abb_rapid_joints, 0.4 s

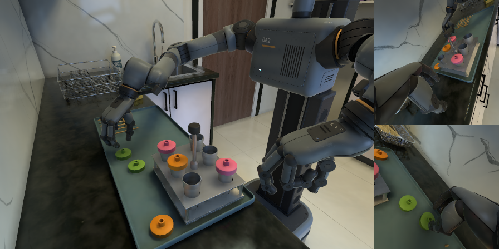R joints 61 48 -60 89 51 -59 42, 707 -123 68, 1 0 -100, 96 26 1, 30, tips 17 23 124, 26 70 124, 6 70 125, -13 40 67. L joints 109 102 -113 114 119 -42 -22, 548 335 156, 0 -1 -100, -76 66 -1, 54, tips 17 -11 124, 27 -82 125, 6 -82 124, -13 -40 67. Torso joints 629. Base. Camera 851 462 428, -49 -73 -48, -82 57 -2
T_ROB_R: MoveAbsJ [60.8,47.9,-60.4,88.9,51.5,-59.0,41.8], vmax, fine, tool0;
T_ROB_R: g_MoveTo 30.3;
T_ROB_R: Set_thumb [16.6,23.2,123.7];
T_ROB_R: Set_index [25.6,69.7,124.3];
T_ROB_R: Set_middle [5.6,70.5,124.6];
T_ROB_R: Set_ring [-13.1,40.3,66.7];
T_ROB_L: MoveAbsJ [108.7,102.1,-112.9,113.7,119.3,-42.0,-22.0], vmax, fine, tool0;
T_ROB_L: g_MoveTo 54.2;
T_ROB_L: Set_thumb [17.0,-11.3,123.7];
T_ROB_L: Set_index [26.7,-81.7,124.8];
T_ROB_L: Set_middle [5.6,-82.3,124.3];
T_ROB_L: Set_ring [-13.1,-40.2,66.5];
Set_torso [628.9];
Set_base [0.0,0.0,0.0];

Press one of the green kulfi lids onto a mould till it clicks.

T_ROB_R: MoveAbsJ [60.4,47.7,-60.8,88.6,50.6,-58.4,42.2], vmax, fine, tool0;
T_ROB_R: Set_thumb [16.8,22.8,123.2];
T_ROB_R: Set_index [25.7,69.6,124.3];
T_ROB_R: Set_middle [5.6,70.6,124.7];
T_ROB_R: Set_ring [-13.1,40.2,66.8];
T_ROB_L: MoveAbsJ [108.7,102.0,-112.9,113.7,119.3,-42.0,-22.0], vmax, fine, tool0;
T_ROB_L: g_MoveTo 54.5;
T_ROB_L: Set_thumb [17.2,-11.4,123.7];
T_ROB_L: Set_index [26.9,-81.8,124.8];
T_ROB_L: Set_middle [5.6,-82.4,124.3];
T_ROB_L: Set_ring [-13.2,-40.3,66.2];
